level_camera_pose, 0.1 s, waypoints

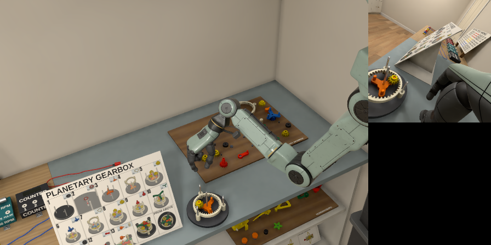R -22 1165 1134, -3 99 -10, -95 -6 -30, 13, tips 19 33 148, 21 79 150, 8 53 90, -13 48 79. Base. Camera 1271, -5 64 77, 100 8 0
R495791534497599490405494470013t500500500i500500500m500500500r500500500 B500500500

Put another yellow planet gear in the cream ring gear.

R497799561495600492400495501013t500501500r500501498
